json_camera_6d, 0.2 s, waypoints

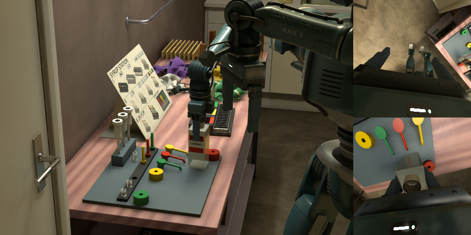R 72 50 1838, 0 92 38, 30 -37 88, 56. L 128 -5 1166, 0 92 39, -33 -37 87, 110. Base. Camera 884, 0 -92 -39
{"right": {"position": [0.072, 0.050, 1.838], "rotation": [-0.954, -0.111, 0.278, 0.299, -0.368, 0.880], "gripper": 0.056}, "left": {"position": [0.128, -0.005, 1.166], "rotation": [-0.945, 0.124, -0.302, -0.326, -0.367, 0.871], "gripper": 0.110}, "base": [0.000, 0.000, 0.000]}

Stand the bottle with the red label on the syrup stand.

{"right": {"position": [0.072, 0.036, 1.834], "rotation": [-0.966, -0.095, 0.239, 0.258, -0.373, 0.891], "gripper": 0.046}, "left": {"position": [0.128, -0.005, 1.166], "rotation": [-0.945, 0.124, -0.302, -0.326, -0.367, 0.871], "gripper": 0.110}, "base": [0.000, 0.000, 0.000]}
